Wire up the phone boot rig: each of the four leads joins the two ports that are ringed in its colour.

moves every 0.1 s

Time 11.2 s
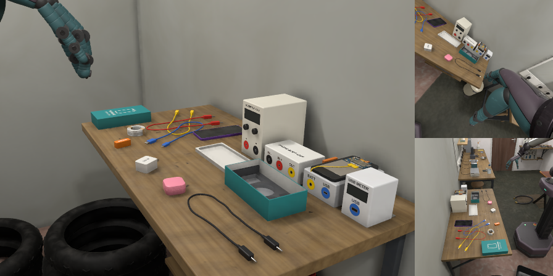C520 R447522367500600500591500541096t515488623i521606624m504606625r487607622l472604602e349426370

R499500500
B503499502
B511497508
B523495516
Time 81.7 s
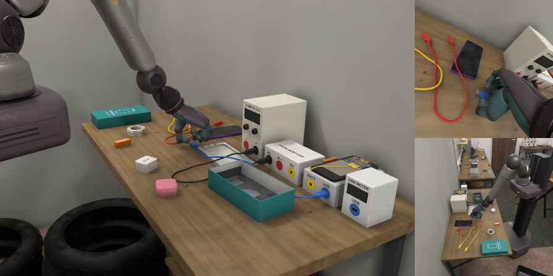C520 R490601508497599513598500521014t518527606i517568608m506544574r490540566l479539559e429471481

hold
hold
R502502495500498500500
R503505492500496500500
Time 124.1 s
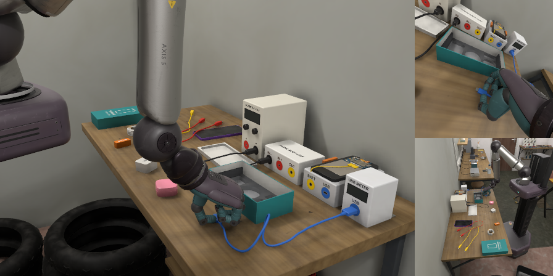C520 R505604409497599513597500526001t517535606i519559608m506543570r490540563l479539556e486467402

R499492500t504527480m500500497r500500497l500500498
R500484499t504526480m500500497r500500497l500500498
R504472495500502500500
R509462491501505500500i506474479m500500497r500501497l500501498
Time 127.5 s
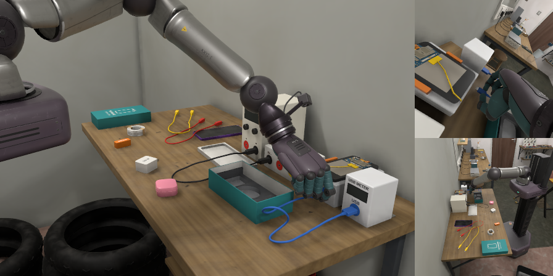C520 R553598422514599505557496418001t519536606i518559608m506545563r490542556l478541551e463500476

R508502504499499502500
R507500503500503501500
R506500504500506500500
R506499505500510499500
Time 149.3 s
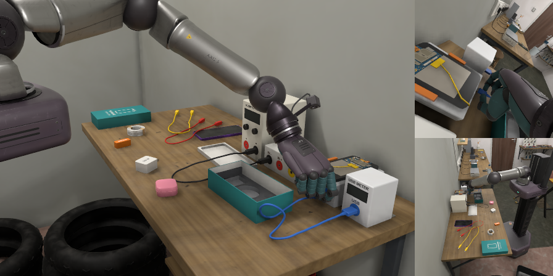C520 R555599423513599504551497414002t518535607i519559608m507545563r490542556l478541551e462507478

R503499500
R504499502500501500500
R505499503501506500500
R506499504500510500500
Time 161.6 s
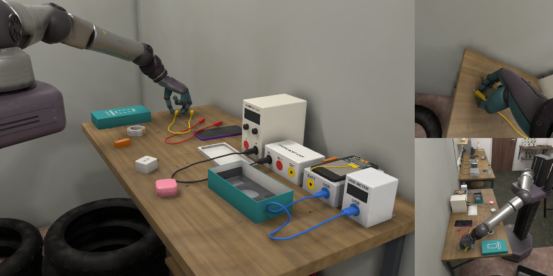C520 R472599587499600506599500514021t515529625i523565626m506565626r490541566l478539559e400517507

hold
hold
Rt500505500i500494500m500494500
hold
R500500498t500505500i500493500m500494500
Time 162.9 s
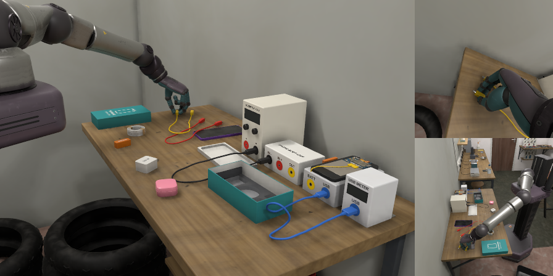C520 R473599587499600506599500513007t515535624i524556626m507556625r490541563l479540557e400518507

R500491498i497488495m499489494l501500498
R500481497r500500497l500500498
R501466492r500500497l500500498
R502454485
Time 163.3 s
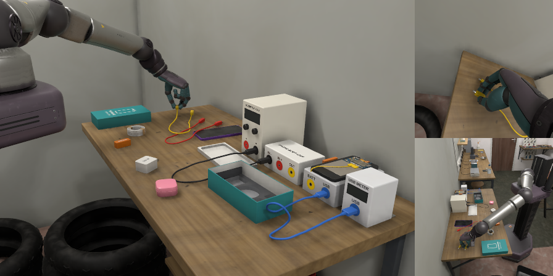C520 R473592586499600506599500514006t515535624i524556626m507556625r490541560l479540554e398513507

R502446476500501500500r500501497l500501498e479457496
R504443469500502500500e478454493
R505445461500503500500e478453490
R508449455501504500500t504523491r499501498l500501498e480453487
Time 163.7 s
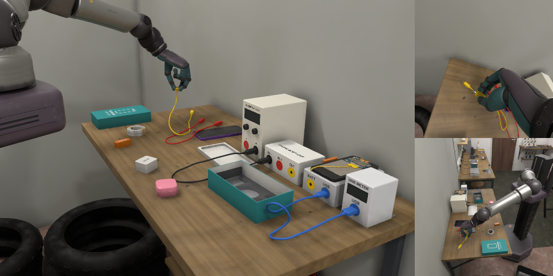C520 R475573575500600507599500511006t515535624i524556626m507556625r490541557l479541552e390497505

R509454449501505501500e483455485
R510458446501506501500
R511462444501507500500
R512463443501508500500
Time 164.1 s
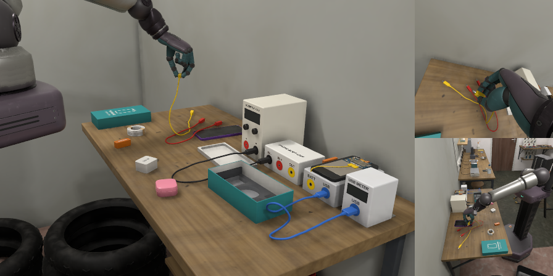C520 R479558557500600509600500504007t515535624i524556626m507556625r490542556l478542551e384481498

R512462443502508500500
R510458446502509500500
R509453451502509500500
R508449456502509500500
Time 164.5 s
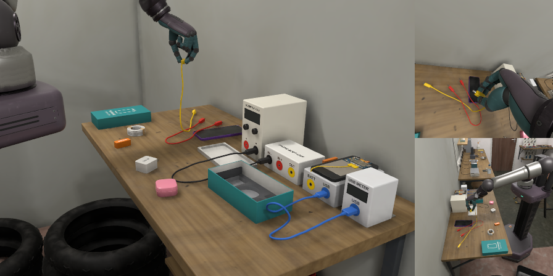C520 R483543539501599511600500493007t515535624i524556626m507556625r490542556l478542551e382468491

R507444462504509498500
R505440468507509497500e486476476
R503437474509509496500e484478476
R502435479510509496500e485481477
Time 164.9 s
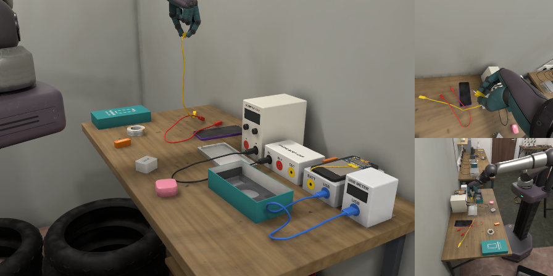C520 R485522529505598520598498482007t515535624i524556626m507556625r490542556l478542551e377458482

R501435483511508496500e487483478
R501434486511508496500
R500433488511508496500
R499433487511509497500
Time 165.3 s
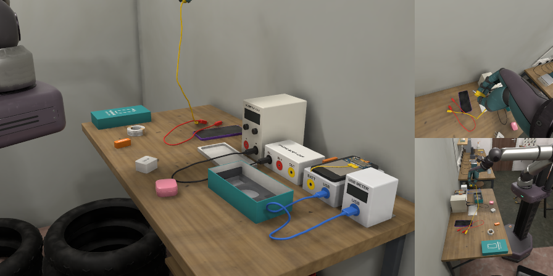C520 R485499525512594532596497472007t515535624i524556626m507556625r490542556l478542551e373452474

R498434484511509497500
R496436480511509497500t505523491r500501500
R492440472511508497500
R488448463510508497500
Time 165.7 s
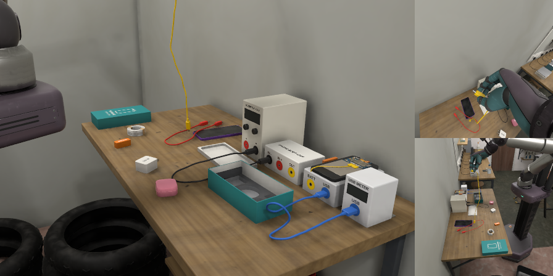C520 R484476518520588543592498462007t515535624i524556626m507556625r490543556l478542551e370448467

R483468453507508499500
R480490446504508501500
R483517450501509502500
R488538458498509503500
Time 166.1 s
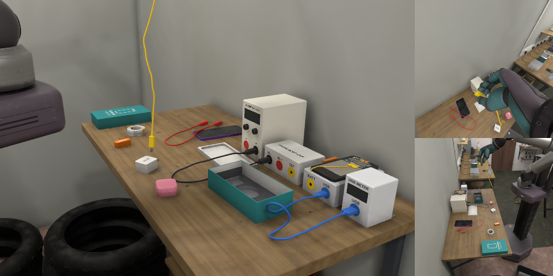C520 R478474501523586545588501453007t515535624i524556626m507556625r490543556l478542551e361448458

R496552465496509504500
R502557467495508505500
R507555463495509504500
R509551457495509503500
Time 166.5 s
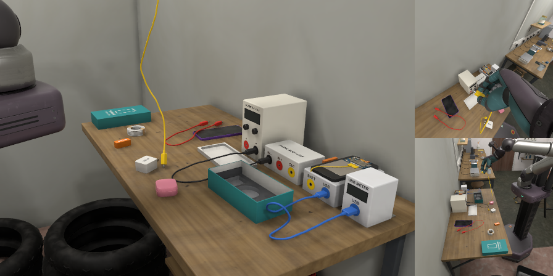C520 R479494489524590538582502444007t515535624i524556626m507556625r490543556l478542551e357452461

R510546452496509503500
R511542448496509502500
R512540447497509502500
R512540447496509502500
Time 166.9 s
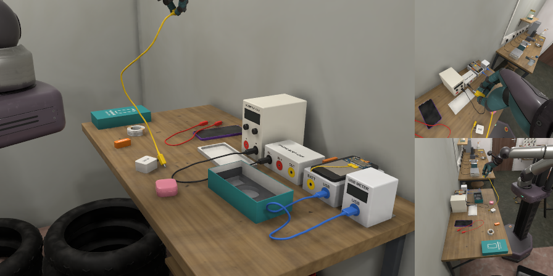C520 R484509471525592531576501435007t515535624i524556626m507556625r490543556l478542551e360453464

R513541449497509502500
R514543450496509503500
R515545452496509503500
R515546453496509503500
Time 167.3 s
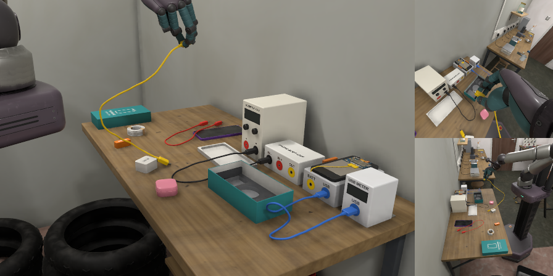C520 R489524454525594524568501427007t515535624i524556626m507556625r490543556l478542551e370450469

R516548456497509502500
R516550458498509502500
R517552461499509501500
R519553463500508500500
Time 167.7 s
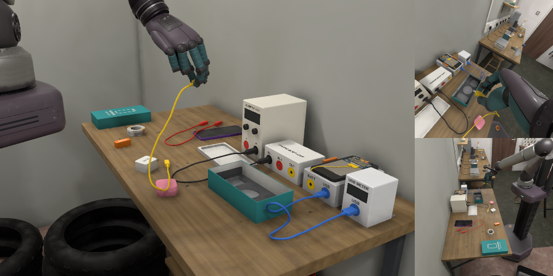C520 R496542440525595519560500420007t515535624i524556626m507556625r490543556l478542551e390447475

R523554468501508499500
R528554474501508498500
R534553482501508498500
R538552490501507498500
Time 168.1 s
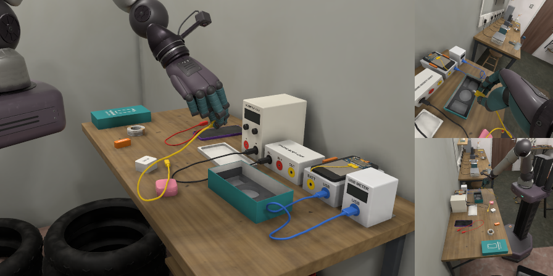C520 R506561433529594517553500415007t515535624i524556626m507556625r490543556l478542551e419450478

R542550499501506499500
R544548506501505499500
R546543513
R545538517501502499500
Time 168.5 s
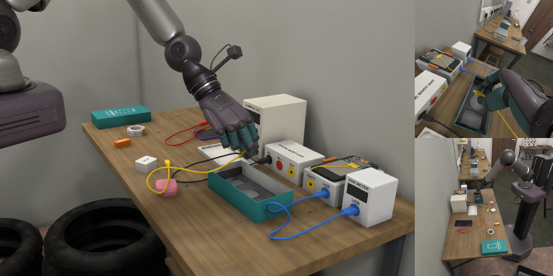C520 R522578436531594516548500412007t515535624i524556626m507556625r490543556l478542551e439465484

R542532518
R536527516500501500500
R528520513
R520514510
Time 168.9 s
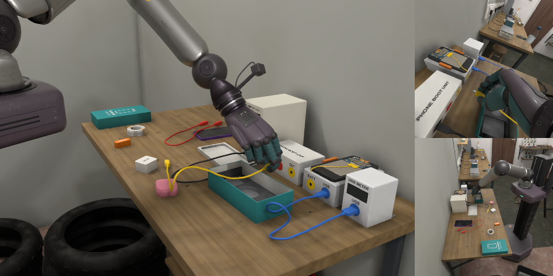C520 R534587442531594516547500412007t515535624i524556626m507556625r490543556l478542551e446480489

R511508505
R505503502
hold
hold
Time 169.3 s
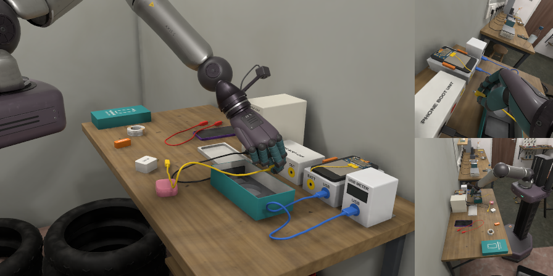C520 R537588443531594516547500412006t516535624i524557626m507555624r490543556l478542551e446484491

hold
hold
hold
hold
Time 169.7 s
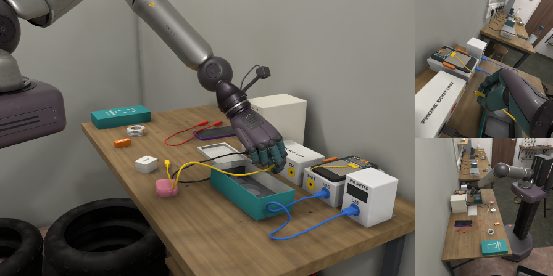C520 R537588443531594516547500412006t516535624i524557626m507555624r490543556l478542551e446484491

hold
hold
hold
R502504501498500504500i497487495m499491496
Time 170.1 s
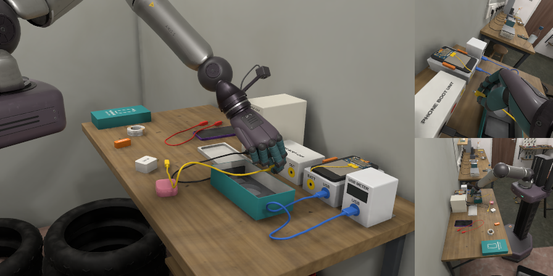C520 R537588443530594516547500412006t516535624i524557626m507555624r490543556l478542551e446484491

R505508503495500510500
R508511505493501515500
R509511506492501517500
R510510507493501515500
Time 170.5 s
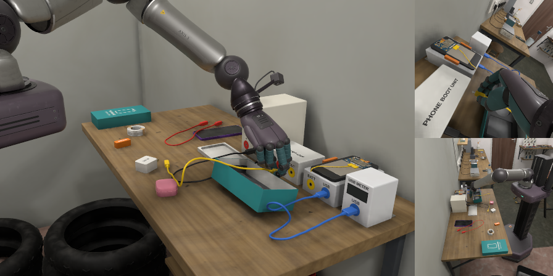C520 R539592444514599508546500411006t517535624i524557626m506556625r490543556l478542551e447493493

R510509506494501512500
R509507505
R508504504
R507501503
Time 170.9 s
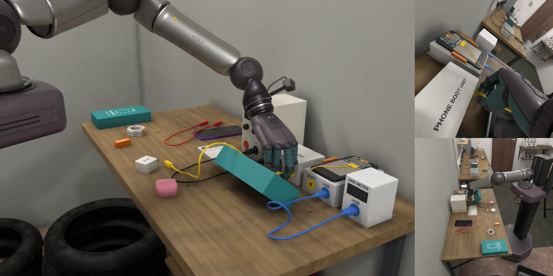C520 R542594446506600503545500411007t517535624i524557626m506556625r490543556l478542551e450499493

R505499502t502523491
R503499501
hold
hold
hold
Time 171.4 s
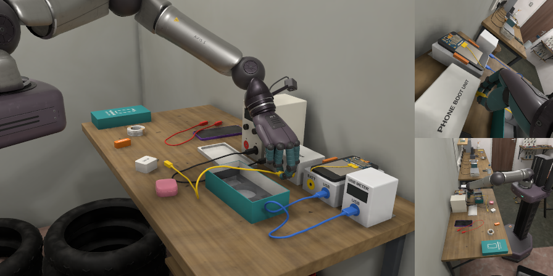C520 R543594447506600503545500411006t516535624i524557626m506556625r490543556l478542551e451500493

R503499502t503528488i497484493m499488494
R504499503t505542476i495476488m498480489l500500501
R506499505t507548469i494472485m498477486
R507499506t508548468m498476486
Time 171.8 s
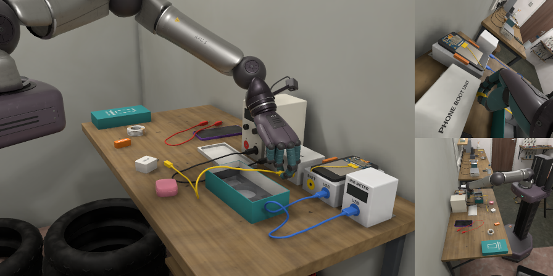C520 R543594447505600503545500411005t515536624i524556626m507556625r490543556l478542551e451501493

R508499508
R509499509i494472485l500500499
R510500510m498475485
R508501507500499500500t504541473i495481489m498471481
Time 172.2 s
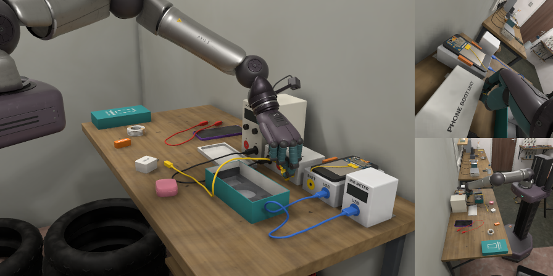C520 R545594449506600503545500411000t518542622i522548623m506558626r490543556l478542551e452501492

R507500507i495480489m498470480
R509500508t505542471m498472482l501500500
hold
R509500508
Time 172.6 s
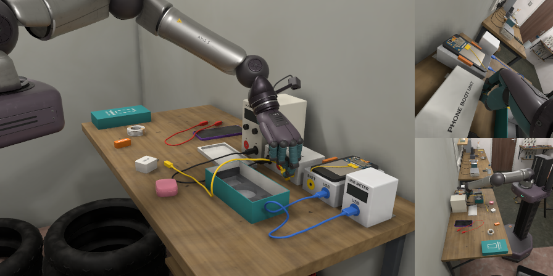C520 R545594449506600503544500410000t518541622i522548624m506557626r490543556l478542551e452502492

R509500508
hold
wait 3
R505500504t502525488i498489494m499485492
R501500501t499500500i500499500m500499500
